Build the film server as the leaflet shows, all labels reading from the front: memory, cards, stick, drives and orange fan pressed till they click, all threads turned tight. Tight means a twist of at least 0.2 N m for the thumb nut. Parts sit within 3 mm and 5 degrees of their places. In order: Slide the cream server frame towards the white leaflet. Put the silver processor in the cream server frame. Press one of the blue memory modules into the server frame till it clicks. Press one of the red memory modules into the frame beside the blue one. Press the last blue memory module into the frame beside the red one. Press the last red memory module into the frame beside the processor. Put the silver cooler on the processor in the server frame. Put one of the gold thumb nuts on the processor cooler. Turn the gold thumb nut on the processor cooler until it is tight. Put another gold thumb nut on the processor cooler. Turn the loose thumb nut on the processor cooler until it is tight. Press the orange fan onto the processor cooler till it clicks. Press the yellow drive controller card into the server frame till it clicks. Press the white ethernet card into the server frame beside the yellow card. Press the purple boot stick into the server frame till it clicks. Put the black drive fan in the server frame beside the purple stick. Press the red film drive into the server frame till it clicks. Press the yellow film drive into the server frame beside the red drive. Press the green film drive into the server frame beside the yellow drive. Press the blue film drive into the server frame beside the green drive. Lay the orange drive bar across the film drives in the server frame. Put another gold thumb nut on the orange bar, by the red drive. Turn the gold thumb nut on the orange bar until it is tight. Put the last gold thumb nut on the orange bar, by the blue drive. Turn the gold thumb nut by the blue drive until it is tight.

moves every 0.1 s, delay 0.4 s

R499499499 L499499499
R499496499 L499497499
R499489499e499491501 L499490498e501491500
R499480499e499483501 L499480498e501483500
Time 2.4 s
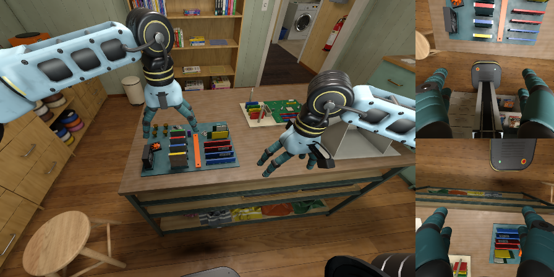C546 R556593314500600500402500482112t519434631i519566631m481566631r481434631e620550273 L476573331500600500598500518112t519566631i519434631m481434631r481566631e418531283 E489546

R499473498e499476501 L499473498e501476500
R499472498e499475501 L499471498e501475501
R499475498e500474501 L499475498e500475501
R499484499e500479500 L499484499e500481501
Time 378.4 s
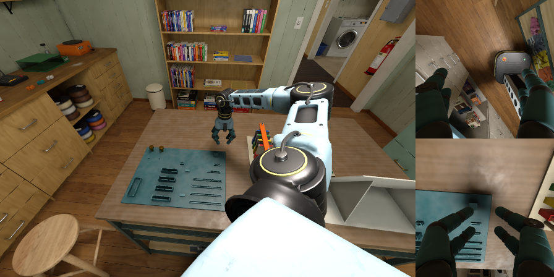C544 R514638387501600495600499501033t519475631i519525631m481524631r481476631e565557340 L399608192500600500558500582112t519566631i519434631m481434631r481566631e431556122 E445544

R438512487499496501500
R452509490
R471505493
hold
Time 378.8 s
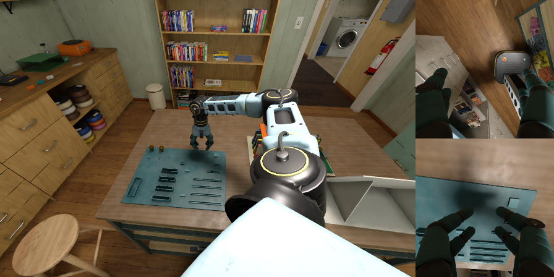C544 R488644382501600492600499506034t519475631i519525631m481524631r481476631e548564346 L399608192500600500558500582112t519566631i519434631m481434631r481566631e432556122 E445544

hold
R500500499
hold
hold
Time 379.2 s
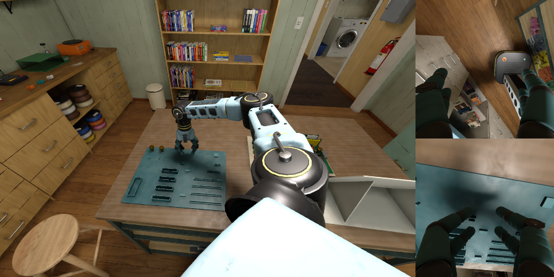C544 R476646380501600492600500508034t519475631i519525631m481524631r481476631e538567347 L399608191500600500558500582112t519566631i519434631m481434631r481566631e432556122 E445544

B503502499
B511508495
B521515490
B531523485
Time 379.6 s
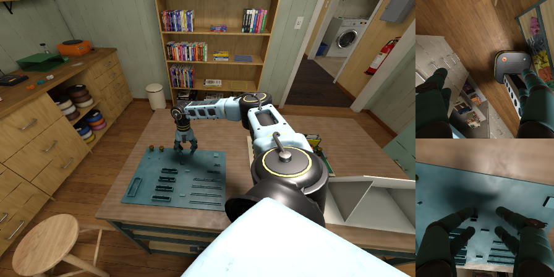C544 R475647380501600492600500508034t519475631i519525631m481524631r481476631e538567347 L399608192500600500558500582112t519566631i519434631m481434631r481566631e432556122 E445544

B540529481
B547533478
B551536476
B552537476
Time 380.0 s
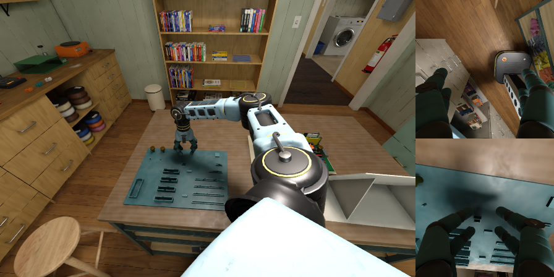C544 R474646380500600492600501508034t519475631i519525631m481524631r481476631e535567347 L398607191499600500558500582112t519566631i519434631m481434631r481566631e430557122 E445544

B551536476
B548534477
B543530480
B535525484
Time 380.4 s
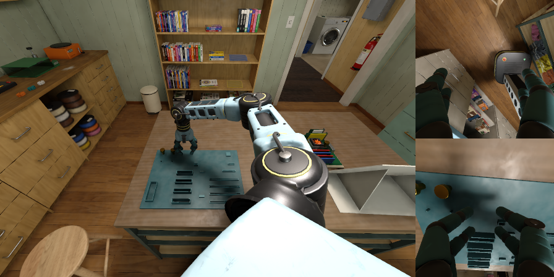C544 R475647380501600492600500508034t519475631i519525631m481524631r481476631e538567347 L399608192500600500558500582112t519566631i519434631m481434631r481566631e432556122 E445544

B526519488
B515511492
hold
hold
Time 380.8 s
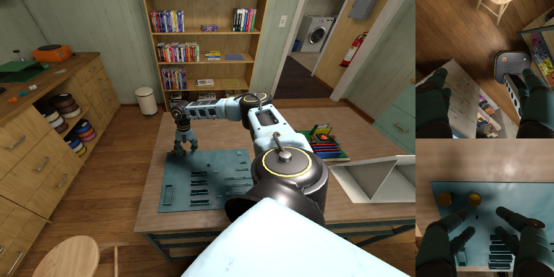C544 R476646380501600492600500508034t519475631i519525631m481524631r481476631e539567347 L400608191500600500558500582112t519566631i519434631m481434631r481566631e434556122 E445544

hold
hold
hold
hold
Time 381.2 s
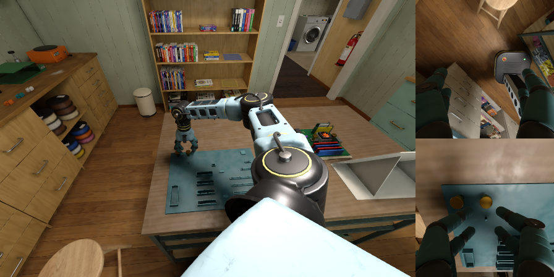C544 R476646380501600492600500508034t519475631i519525631m481524631r481476631e539567347 L400608191500600500558500582112t519566631i519434631m481434631r481566631e433557122 E445544

hold
hold
hold
hold
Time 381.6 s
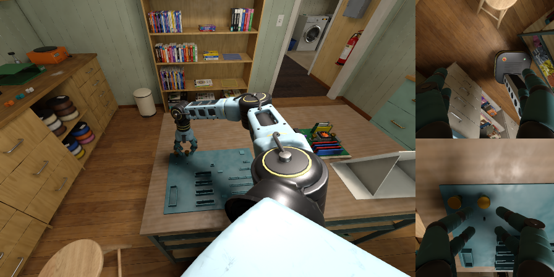C544 R476647380501600492600500508034t519475631i519525631m481524631r481476631e538567347 L399608192500600500558500582112t519566631i519434631m481434631r481566631e432556122 E445544

hold
R500507500
R500514501
R500520501
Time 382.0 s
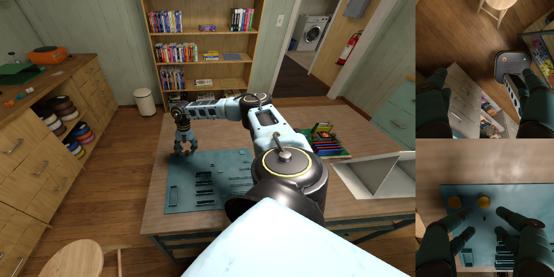C544 R475646380501600492600500508034t519475631i519525631m481524631r481476631e537567347 L399608192500600500558500582112t519566631i519434631m481434631r481566631e432557122 E445544

R500521501
R500515500500500500500
hold
hold
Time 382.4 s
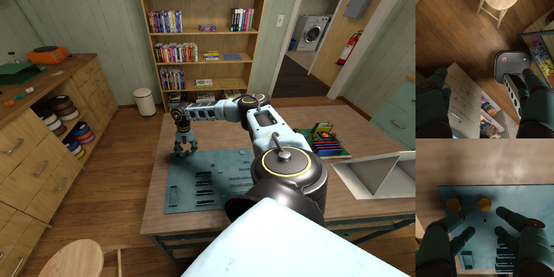C544 R475650380501600492600500508034t519475631i519525631m481524631r481476631e536569347 L399608192500600500558500582112t519566631i519434631m481434631r481566631e432556122 E445544

hold
Rt500506500i500494500m500494500r500505500
Rt500502500i500497500m500497500r500502500
Rt500507498i500489497m500489497r500510497
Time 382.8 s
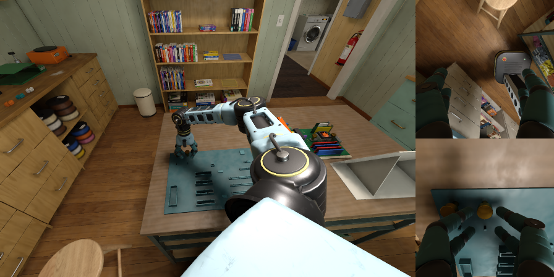C544 R475654380501600492600500508034t519475631i519525631m481524631r481476631e535570346 L399608191500600500558500582112t519566631i519434631m481434631r481566631e432556122 E445544

Rt500505500i500495500m500495500r500504500
Ri500496500m500496500r500503500
Rt500498500i500502500m500498501r500502501
Ri500501500r500503501
Rt500498500r500503501
